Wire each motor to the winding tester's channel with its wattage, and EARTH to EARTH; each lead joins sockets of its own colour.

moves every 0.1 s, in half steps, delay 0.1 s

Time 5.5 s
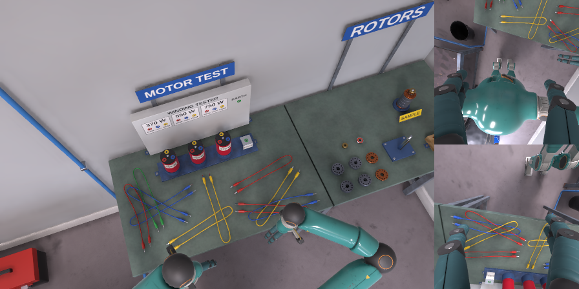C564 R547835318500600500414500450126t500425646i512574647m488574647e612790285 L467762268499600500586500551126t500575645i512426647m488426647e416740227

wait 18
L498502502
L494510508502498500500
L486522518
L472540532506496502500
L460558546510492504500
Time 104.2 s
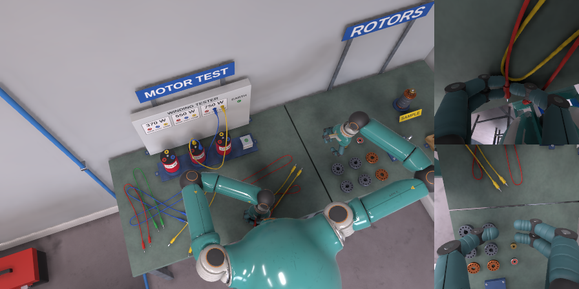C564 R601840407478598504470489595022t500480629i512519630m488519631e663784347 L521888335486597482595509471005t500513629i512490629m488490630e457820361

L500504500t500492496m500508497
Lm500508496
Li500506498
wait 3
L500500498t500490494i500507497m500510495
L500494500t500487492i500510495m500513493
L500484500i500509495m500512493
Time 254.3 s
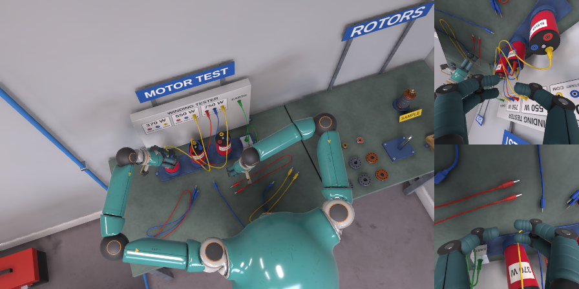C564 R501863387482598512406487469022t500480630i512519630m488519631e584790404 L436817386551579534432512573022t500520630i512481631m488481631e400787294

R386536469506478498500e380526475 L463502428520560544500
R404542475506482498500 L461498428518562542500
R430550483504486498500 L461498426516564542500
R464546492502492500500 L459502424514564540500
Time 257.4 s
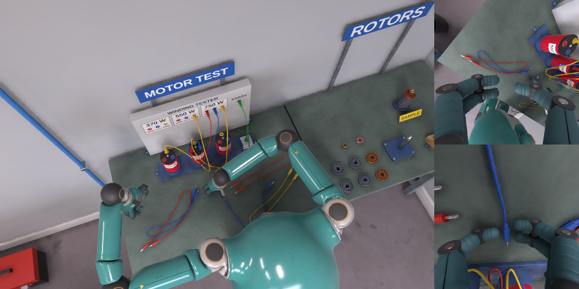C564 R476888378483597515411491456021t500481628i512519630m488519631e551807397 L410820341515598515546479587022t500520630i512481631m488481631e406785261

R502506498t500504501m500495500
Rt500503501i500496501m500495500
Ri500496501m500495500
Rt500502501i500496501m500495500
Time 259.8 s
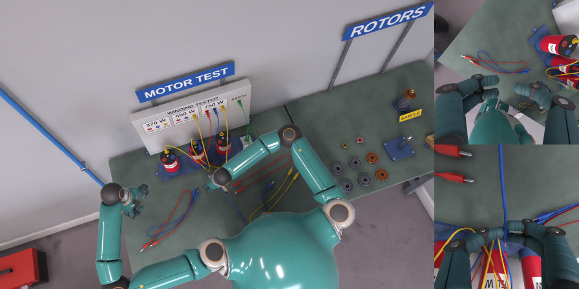C564 R473871379476594525432502427004t500487629i512507630m488509631e552795396 L410820341515598515546479587022t500520630i512481631m488481631e406785261

R480438508542432490500
R480440508546432488500
R480442506546432484500e494438474
R482444508548436482500
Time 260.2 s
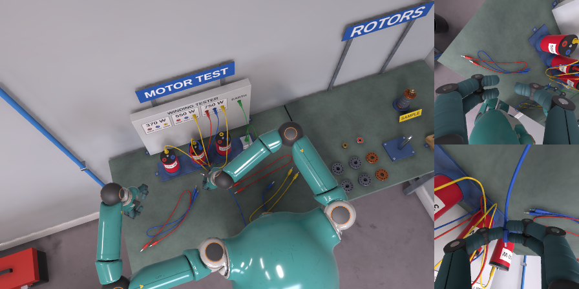C564 R469857380465585539477533408004t500487629i512507630m488509631e551783392 L410820341515598515546479587022t500520630i512481631m488481631e406785261

R480444508550438481500
R480446508552440477500
R480446508554442475500
R478448508556444473500
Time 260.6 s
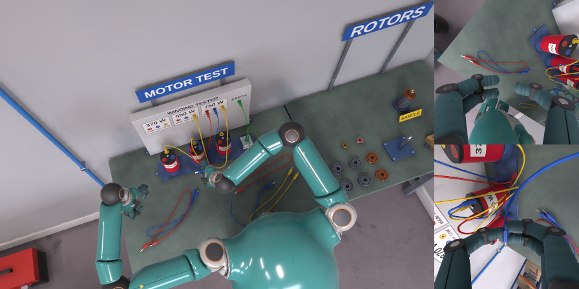C564 R464845382457573552525566429004t500487629i512507630m488509631e549771386 L410820341515598515546479587022t500520630i512481631m488481631e406785261

R476450510558446471500e488452458
R472452512558450469500e488466466
R470452514560454467500e486482476
R466456516562458465500t500517488m500483490e484498486
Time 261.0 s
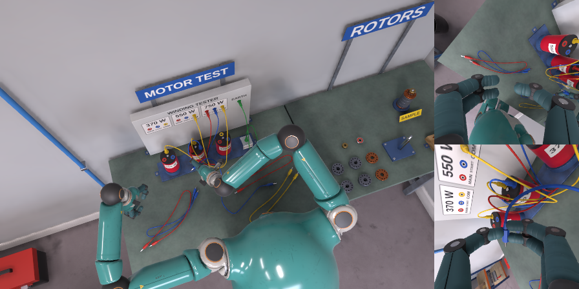C564 R458833385449558563561577479004t500487629i512507630m488509631e547762378 L410820341515598515546479587022t500520630i512481631m488481631e406785261

R458462520562460463500t500519486i500486491m500482489e480506488
R452474524562464461500t500517488i500488492m500483490e472514486
R448490525564468461500t500519486i500486491m500482488e460514474
R444510527564470459500t500521484i500484490m500480487e452532480
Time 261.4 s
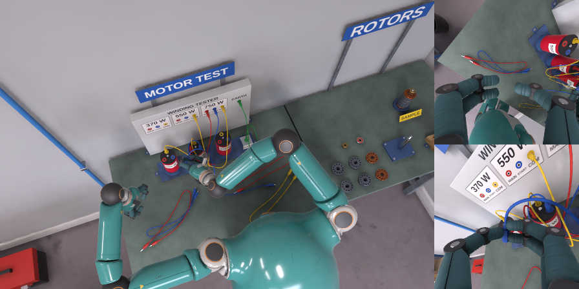C564 R449826390444542571579554531004t500487629i512507630m488509631e542763374 L410820341515598515546479587022t500520630i512481631m488481631e406785261

R442526531564474457500t500522483i500484489m500479486e446544477
R446538537562478459500t500520485i500485491m500481488e444544467
R452542538552484467500t500522483i500484489m500479486
R460540534538490476500
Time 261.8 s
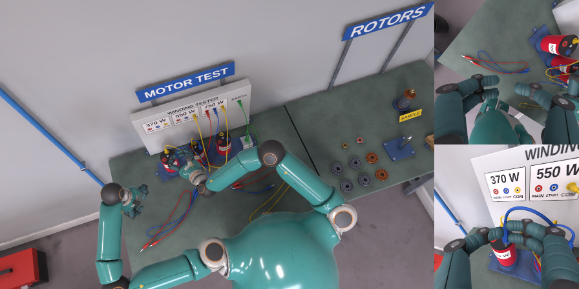C564 R436831397440524576580506560003t500488630i512507630m488509631e531771368 L410820341515598515546479587022t500520630i512481631m488481631e406785261

R474532526520494486500
R486522518
R492512512t500521484i500484490m500480487
R496510504t500518487i500487492m500482489 L500500500
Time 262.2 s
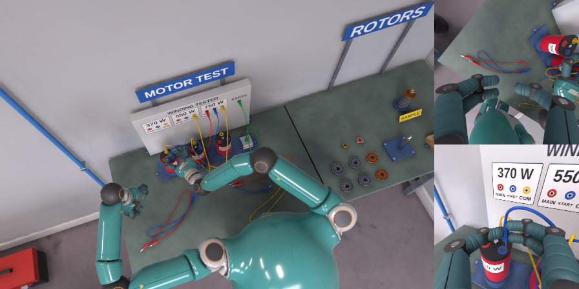C564 R431837402439519577577491563003t500488630i512507630m488509631e525779365 L410820341515598515546479587022t500520630i512481631m488481631e406785261

R498504502t500517488i500488493m500484490
hold
hold
hold
R498506498502500504500
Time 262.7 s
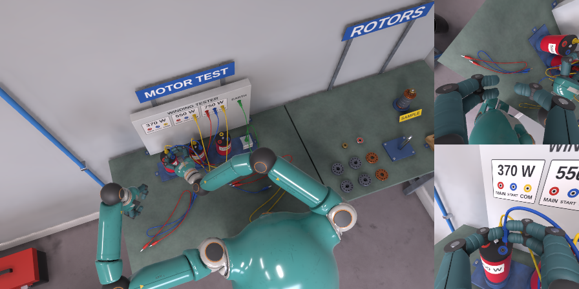C564 R431838402439519577577491563003t500487630i512507630m488509632e525780365 L410820341515598515546479587022t500520630i512481631m488481631e406785261

R496512496504500508500
R498516496504500510500
R498514498502500508500
R498514498
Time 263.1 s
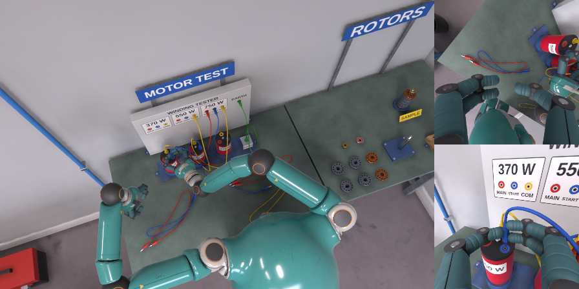C564 R430841402438514578578494563003t500487630i512507630m488509632e523784365 L410820341515598515546479587022t500520630i512481631m488481631e406785261

R500512500
R500512500
R500512500
R500514500t500518488i500487492m500483490
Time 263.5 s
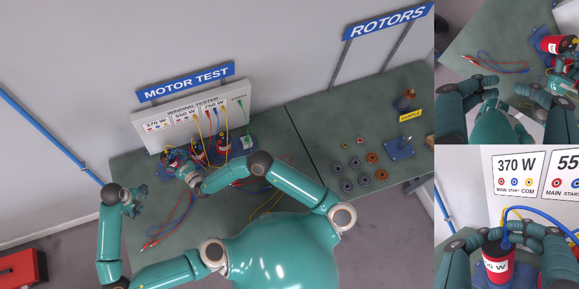C564 R430843402438513578578495563003t500488630i512507630m488509632e522786365 L410820341515598515546479587022t500520630i512481631m488481631e406785261

R500516500t500520486i500485491m500481488
Rt500522483i500484489m500480486
Ri500483489m500479486
hold
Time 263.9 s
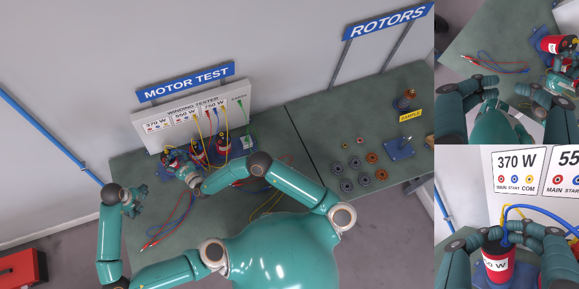C564 R430844402438513578578495563003t500488630i512507630m488509632e522787365 L410820341515598515546479587022t500520630i512481631m488481631e406785261

hold
R500512500
R500518500
R500522500
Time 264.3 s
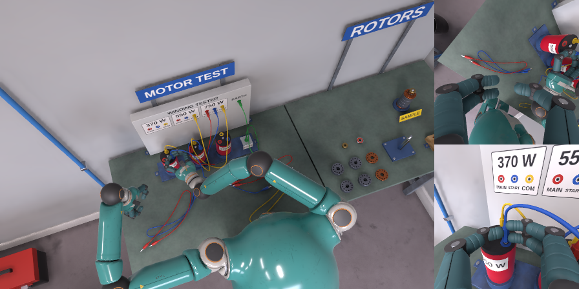C564 R430844402438513578578495563003t500488630i512507630m488509632e522787365 L410820341515598515546479587022t500520630i512481631m488481631e406785261

R500526500
R500526500
R500522500
hold
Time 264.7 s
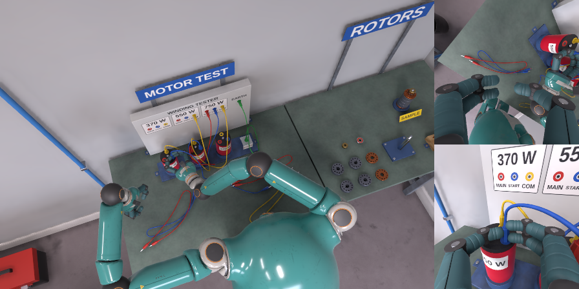C564 R430846402438512578578495563003t500488630i512507630m488509632e522789365 L411820341515598515546479587022t500520630i512481631m488481631e406785261

hold
R500512500
R500504500
R500500500
R500496500
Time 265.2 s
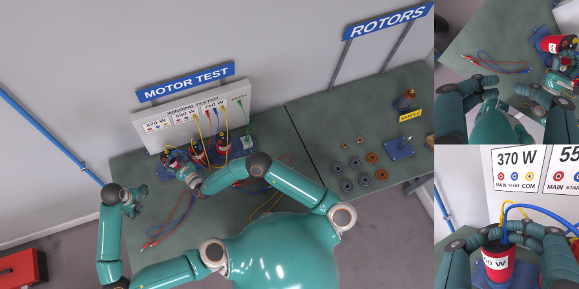C564 R430846402438513578578495563003t500488630i512507630m488509632e522788365 L410820341515598515546479587022t500520630i512481631m488481631e406785261

hold
Rt500520485i500485491m500481488
Rt500519486i500486491m500482488
Rt500521484i500485490m500480487
Rt500523482i500483488m500479485
hold
Ri500483489m500479486
R500498500t500517487i500489492m500485489
Rt500505496i500500498m500497496
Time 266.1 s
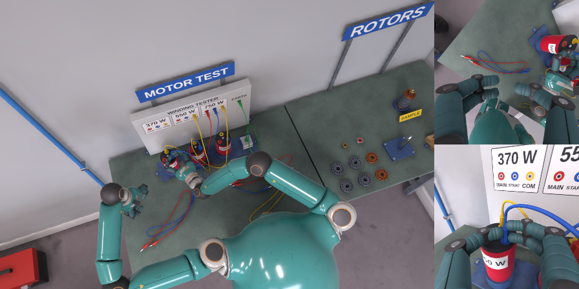C564 R430846402438514577578495563003t500488630i512507630m488509632e522788365 L410820341515598515546479587022t500520630i512481631m488481631e406785261

R502496498t500496499i500508500m500506498
R506494492t500499500i500505501m500504499
R514490484500500500500t500492500i500511501m500510500
R520488476i500507501
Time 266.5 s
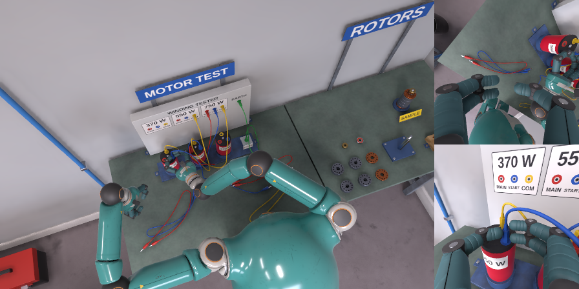C564 R431844401438513578578495563010t500486629i512513630m488513630e522787365 L410820341515598515546479587022t500520630i512481631m488481631e406785261

R524474468498500500500t500495500i500505500m500505500
R534466462494502504500 L502500500
R556468467480504514500i500501500 L514506504
R578476475464506524500i500501500 L532512508500496498500
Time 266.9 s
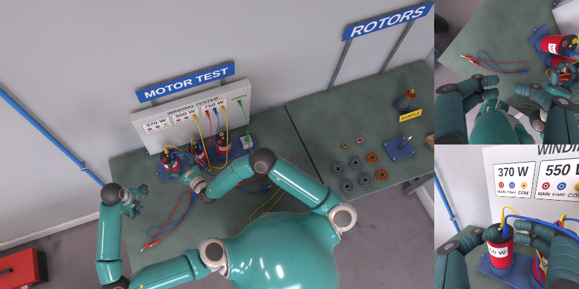C564 R440838393438516577578503562022t500480629i512519631m488519630e527777367 L411821341516598515546479587022t500520630i512481631m488481631e406785261

R594488483452508532500 L558522517498490498500
R598498489444512535500 L580530525496486498500
R588506497438518537500 L594534537494482496500
R574506505434522539500e581508569 L599534551492478494500
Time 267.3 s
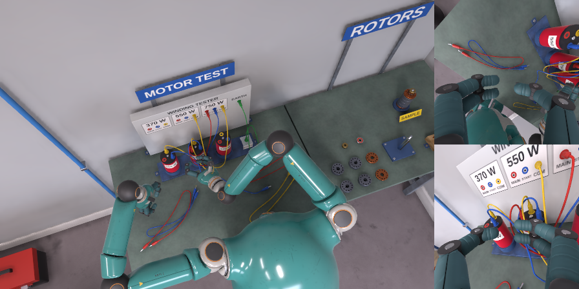C564 R458836390439529573578540549023t500480629i512519631m488519630e539771377 L425825345516598514538481590022t500520630i512481631m488481631e406785263

R562504511432526539500e583512563 L599534561492476494500
R556500515432530537500e585520559 L599532565492474494500
R558496521432532535500e593526555 L601534559492474494500
R564492527434536533500e600522547 L603536553492474494500e501502616
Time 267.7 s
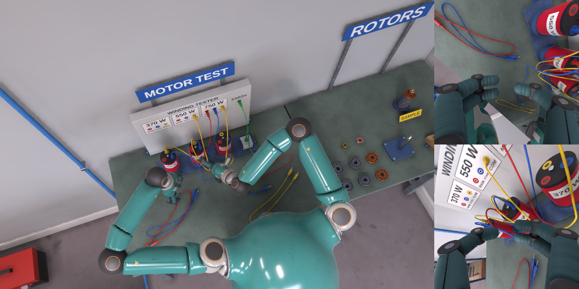C564 R471837393442548566566575503023t500480629i512519631m488519630e557774391 L447833358517598511521485597022t500520630i512481631m488481631e401785283

R572488531438538531500 L606540545494476494500e511500612
R580484533440540529500 L608540539494476494500e519504612
R590482537444540525500 L610542535492476494500e529510618
R596482539448540521500 L612544531492476496500e541512620
